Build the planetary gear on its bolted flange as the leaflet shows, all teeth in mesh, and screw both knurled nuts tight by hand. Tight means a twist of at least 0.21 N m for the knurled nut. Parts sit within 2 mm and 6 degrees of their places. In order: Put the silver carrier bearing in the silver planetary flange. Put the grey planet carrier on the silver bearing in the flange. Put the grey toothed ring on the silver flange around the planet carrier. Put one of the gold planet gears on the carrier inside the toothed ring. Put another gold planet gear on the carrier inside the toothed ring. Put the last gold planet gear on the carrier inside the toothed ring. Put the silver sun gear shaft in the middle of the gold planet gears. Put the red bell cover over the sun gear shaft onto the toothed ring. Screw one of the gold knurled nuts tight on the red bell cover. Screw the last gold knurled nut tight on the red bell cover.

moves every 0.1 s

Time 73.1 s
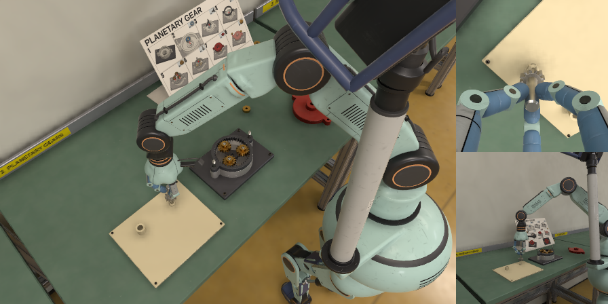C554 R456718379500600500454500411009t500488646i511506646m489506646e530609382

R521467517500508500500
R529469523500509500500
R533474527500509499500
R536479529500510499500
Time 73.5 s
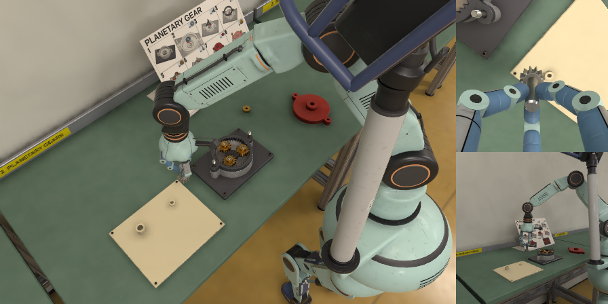C554 R467705389499600500444500417009t500488646i510506646m489506646e543599386

R537483530500511500500
R537487530500510500500
R539490531500510499500
R539495531501510499500
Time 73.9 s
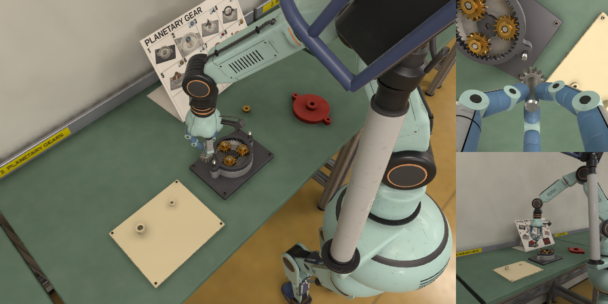C554 R483699402499600500432499427009t500488646i510506646m489506646e557591390

R538500531501509499500
R533509527500508499500i483489489m517489489
R527516522500508500500
R517520513501506500500
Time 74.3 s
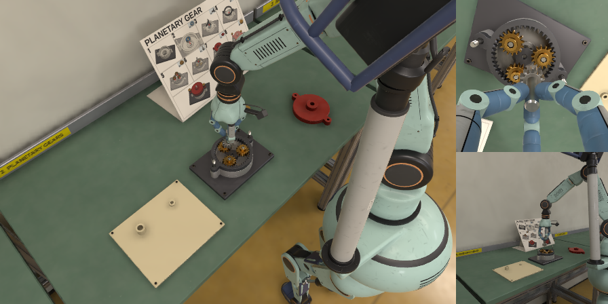C554 R498703414499600500423499437009t500488646i511506646m489506646e565588393

R507519505501504500500
R501512501
R500504500500501499500
hold
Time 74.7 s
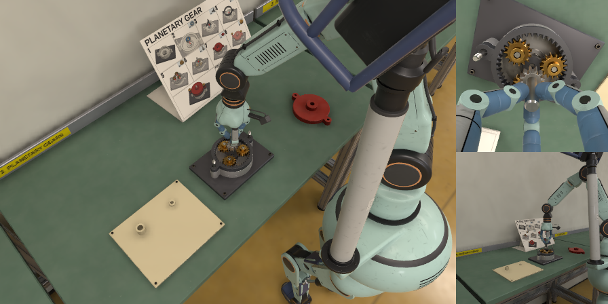C554 R499708415499600501420500440009t500488646i511506646m489506646e563589394

hold
R500506500500501500500
R500512500
R500513500500501500500
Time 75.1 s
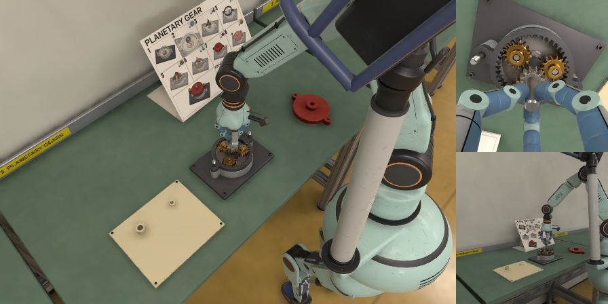C554 R499711415499600501420500441009t500488646i511506646m489506646e561590395

R500509500
R500507500
R501507500
R501507500
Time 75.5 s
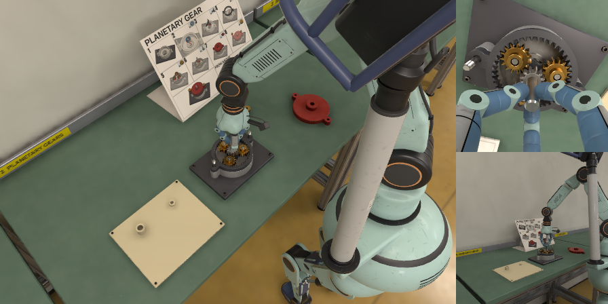C554 R500715415499600501419500441009t500488646i511506646m489506646e559591396

R500506500
R500505500
R500504500
hold
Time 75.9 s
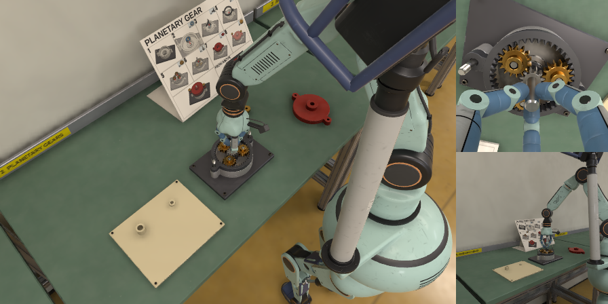C554 R499717416499600501419500441009t500488646i511506646m489506646e557592396

hold
hold
Rt500507497i491494495m509494495
R500499500t500501500i499500500m501500500
R500498500t500498500i502501500m498501500
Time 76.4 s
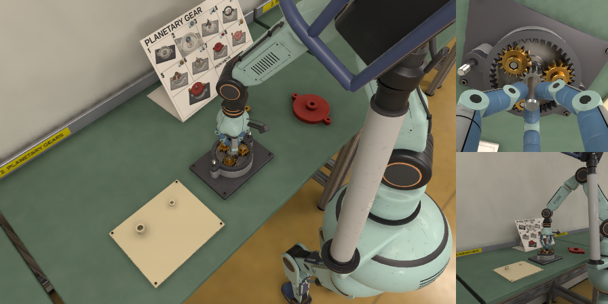C554 R499717416499600501419500441011t500487647i512507647m488507647e557592396

R500496500t500496500i503502500m497502500
R500489500t500490499i509505499m491505499
R501482501501501501500t500481500i517510500m483510500
R507479509504504509500t500485500i514508500m486508500
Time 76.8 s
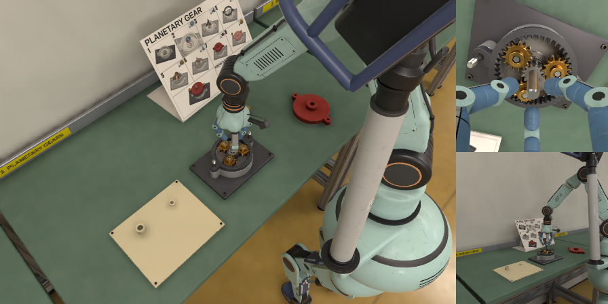C554 R500712416497600502418499442039t500472646i523514646m476514646e560590395

R514482520506507517500
R522489532507512519500m497502500
R527496538507515516500
R530500540507516513500
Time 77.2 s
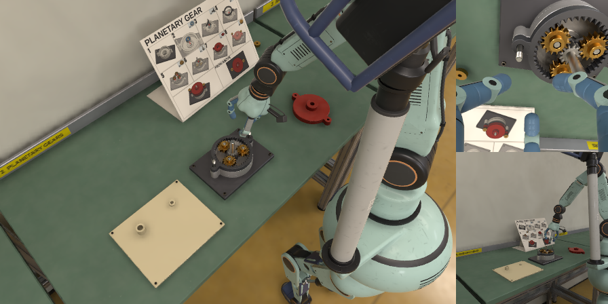C554 R509708431473595515412482457050t500467646i529517646m471517646e576584392

R532502539506516509500
R535503539505517506500
R537504537504517504500
R539505535503517503500
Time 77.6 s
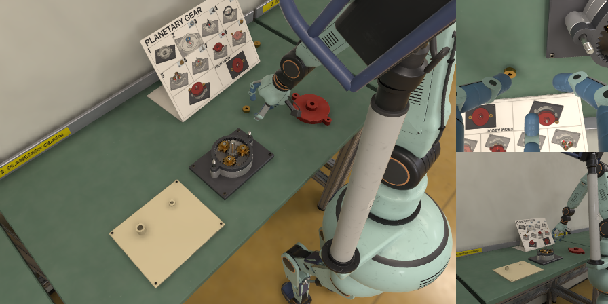C554 R523709447470591528406475478050t500467646i529517646m471517646e581583393

R540505533502517501500
R542506531500517499500
R544507530499517498500
R546508528497516497500
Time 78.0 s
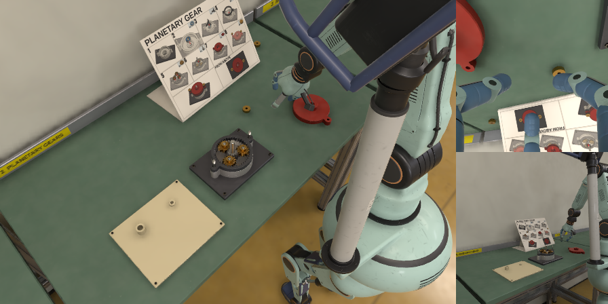C554 R540712460478591534403475502050t500467646i529517646m471517646e582584395

R547510526495516496500
R547512524492516495500
R548515521489516494500
R542518516486515494500
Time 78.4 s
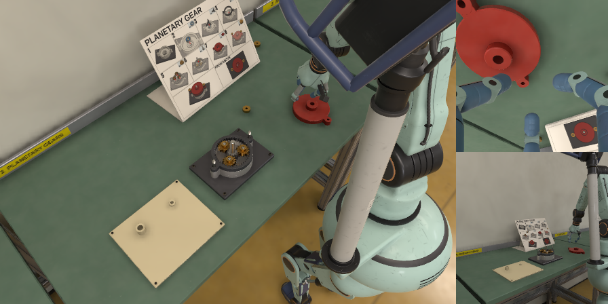C554 R560717469490596525405484527050t500467646i529517646m471517646e583586403

R535522512483513493500
R523523509482509494500
R511521505484505496500
R503513501490502497500
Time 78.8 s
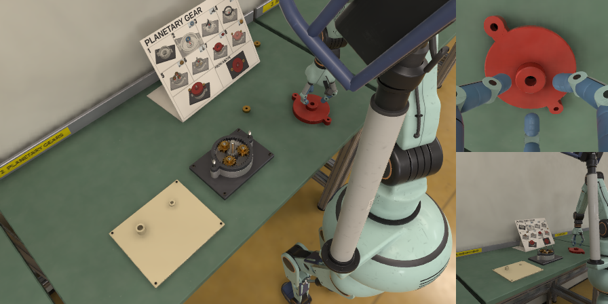C554 R569726472499600501408499540050t500467646i529517646m471517646e581593418

hold
R500500500
hold
hold
hold
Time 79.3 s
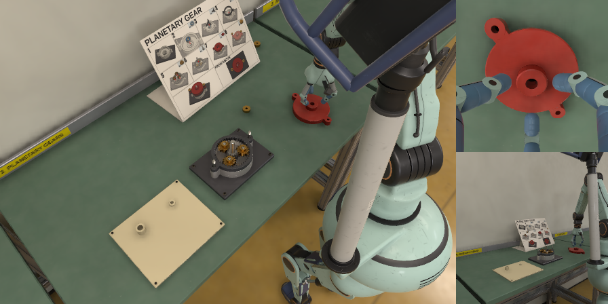C554 R569727472500600500408500540050t500467646i529517646m471517646e580594420

R500511500500501500500
R500521500500502500500
R500520501
R500513500
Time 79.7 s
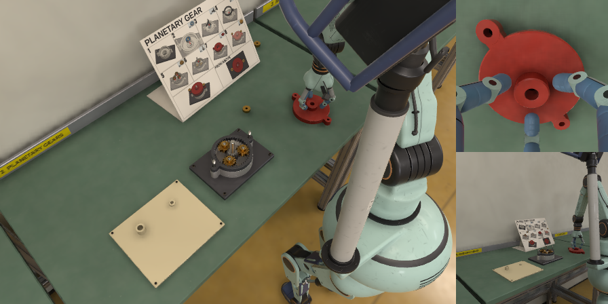C554 R569733472500600500409500541050t500467646i529517646m471517646e579597425

R500506500
hold
R500500500
hold
Rt500504500i496498500m504498500
hold
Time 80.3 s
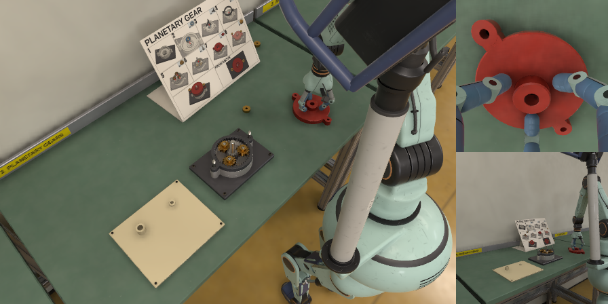C554 R569735472500600500409500541049t500468646i528516646m472516646e579598426

Rt500504500i496498500
Rt500504500i496498500m504498500
Rt500504500i496498500
Rt500504500i496497500m504498500
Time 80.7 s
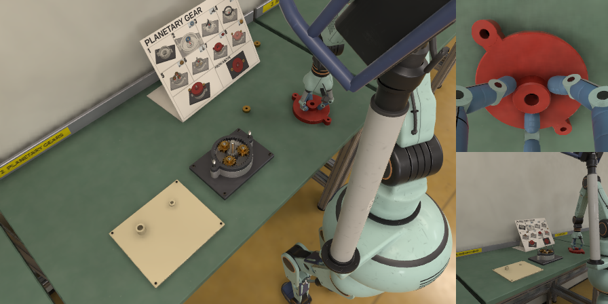C554 R569735472500600500409500541038t500473646i523514647m476514646e579598426

Rt500499500i499499500m504498500
Rt500504499i495497498m505497498
Rt500513495i484491492m515491493
Rt500516494i480489490m518489491
Rt500515494
Ri482489491
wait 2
R500494500500498501500
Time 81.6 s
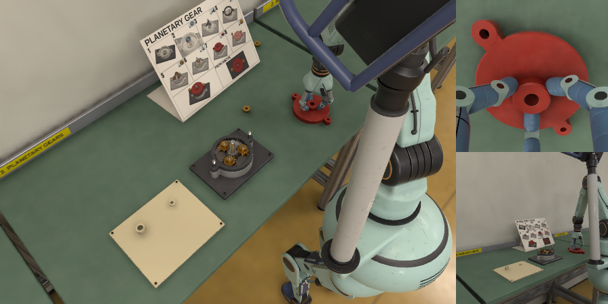C554 R569735472500600500409500541034t500475646i521513646m478513646e579598426

R499487500500495501500
R496478497500490500500t500516493i481488490m519489490
R492471493500485500500t500518492i479487488m521488488
R482467487500482500500t500520491i476486487m524486487
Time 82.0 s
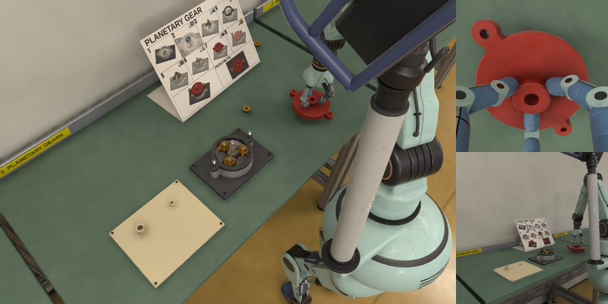C554 R567726470500600500404500528034t500475646i521512646m478513646e580594419

R473466480500480500500t500521490i475485485m525486486
R467469474500478500500
R464474472500476500500m524486486
R461478471500475500500
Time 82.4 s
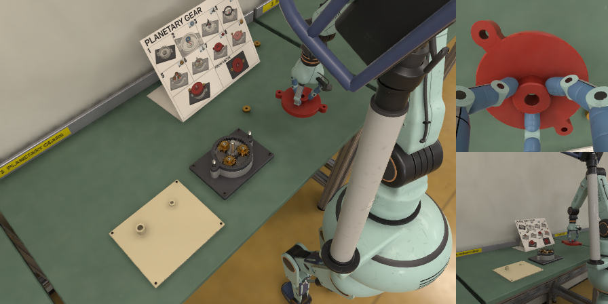C554 R554714460500600501400500496033t500475646i521512646m479513646e580587406

R461481470499475500500
R460483469499474500500
R459485469499474501500
R459487468499474501500
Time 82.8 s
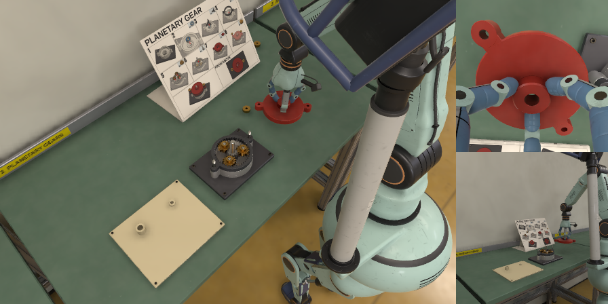C554 R537706447500600501409501458033t500475646i521512646m479513646e579585397

R459488468500474501500
R459489468500475500500
R458491467499475500500
R459493467499477501500
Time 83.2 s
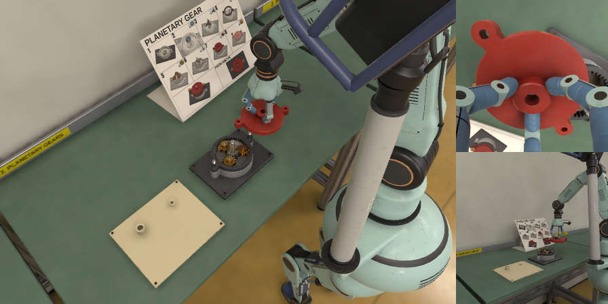C554 R519702432501600501431501427033t500475646i521512646m479513646e576585394

R460494468499478501500
R461496469499479501500
R464500472499481500500
R475507480500486500500
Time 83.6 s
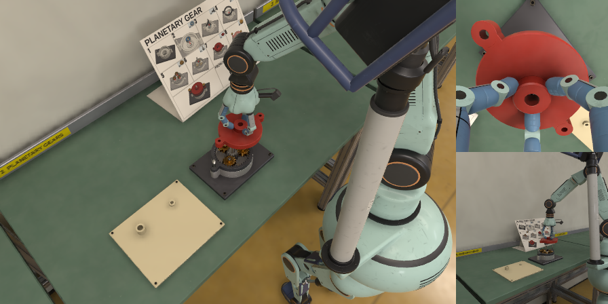C554 R503701419500600501457501410033t500475646i521512646m479513646e569587393

R485511488500490501500
R494507495499495501500
R499502499
hold
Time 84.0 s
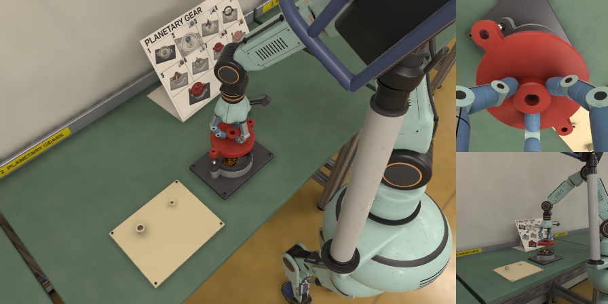C554 R499704415500600500466500406033t500475646i521512646m479513646e565588393

hold
R500505500
R500511500
R500511500500501500500
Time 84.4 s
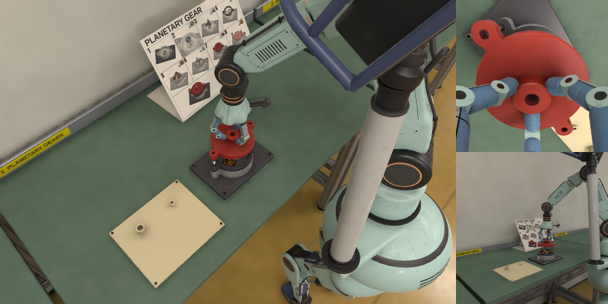C554 R499707416500600500465500406033t500475646i521512646m479513646e563589394

R500508500
R501506500
R501506500
R500506500
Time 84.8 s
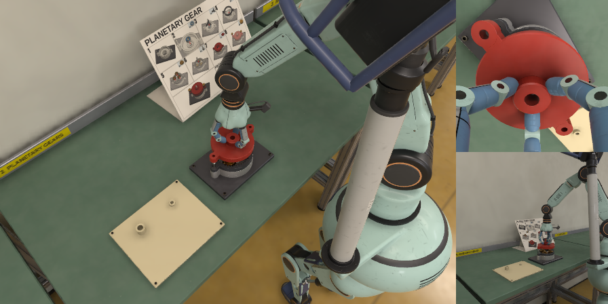C554 R499711416500600500465500406033t500475646i521512646m479513646e561590395

R500505500
R500502500
hold
hold
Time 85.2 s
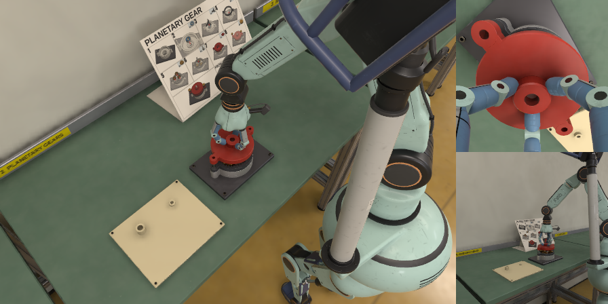C554 R499712416500600500465500406033t500475646i521512646m479513646e560590395

R500504500
R500510500
R500512500
R500510500m524485486
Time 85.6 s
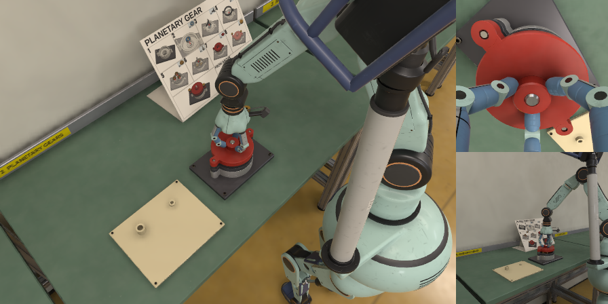C554 R499716416500600500465500406033t500475646i521512646m479513646e558592396

R500507500
R500504499
R500502499
R500500500
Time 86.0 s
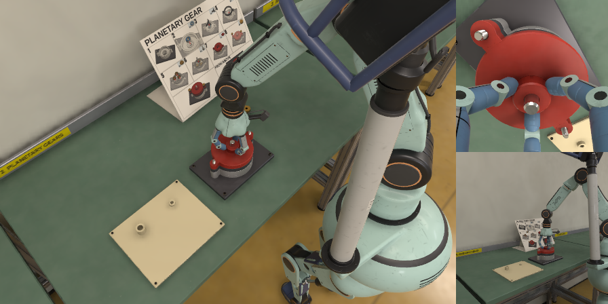C554 R499719416500600500465500406033t500475646i521512646m479513646e556593397

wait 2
Rt500511496i487492494m513492494
Rt500501500i499500500m501500500
R500498500t500498500i502501500m498501500
R500496500t500496500i503502500m497502500
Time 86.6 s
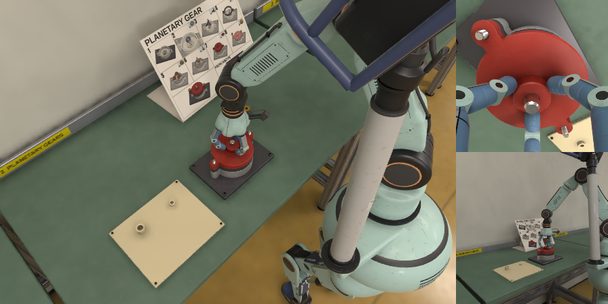C554 R499718416500600500465500406038t500473646i523514646m477514646e556593397

R500489500t500496500i503502500m497502500
R501482500501500502500t500497500m498501500
R502480500505498514500i502501500m498501500
R503479502509497527500t500499500i502501500
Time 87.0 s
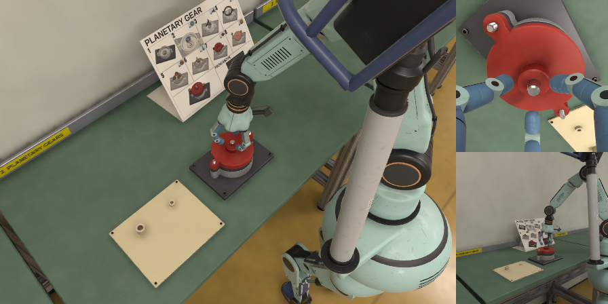C554 R499711416485599505466500406045t500469646i526515646m474515646e564588394

R505476508512497531500t500499500m498501500
R504476517514498530500t500499500
R503484530516499525500
R505493542518499519500
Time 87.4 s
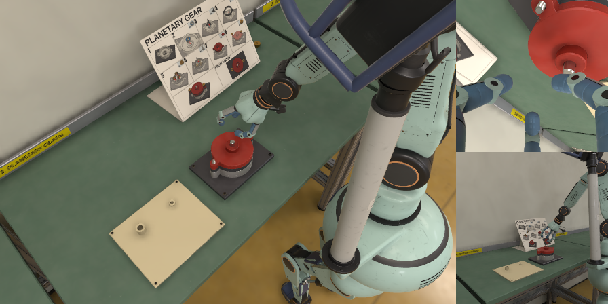C554 R499702426447582523468506405047t500468646i527516647m472516646e581583389

R507503549517499510500
R510511551516499502500
R511516550514498496500
R512519548511497491500
